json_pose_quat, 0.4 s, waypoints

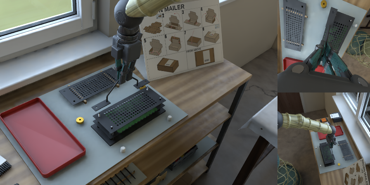R 718 -239 177, 0 1 -100, -98 22 0, 4. Base. Camera 283 406 798, 37 -65 -66, -82 -57 9
{"arm": {"position": [0.718, -0.239, 0.177], "rotation": [0.002, -0.624, 0.781, 0.002], "gripper": 0.004}, "base": [0.000, 0.000, 0.000]}

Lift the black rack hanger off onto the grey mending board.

{"arm": {"position": [0.774, -0.250, 0.139], "rotation": [0.002, -0.624, 0.781, 0.003], "gripper": 0.000}}
